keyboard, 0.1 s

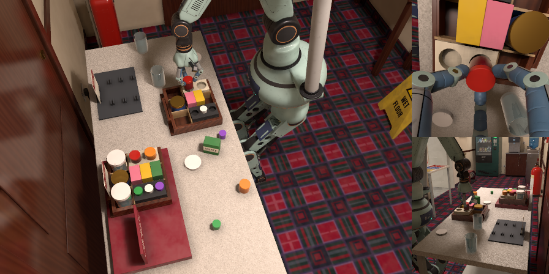R -77 1147 1043, 5 99 -11, -100 6 7, 34, tips 0 -25 146, 22 13 146, -21 12 146. Base. Camera 1260, 0 83 55, 100 0 0

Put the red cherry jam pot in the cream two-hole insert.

> f4 s1 i1 x15
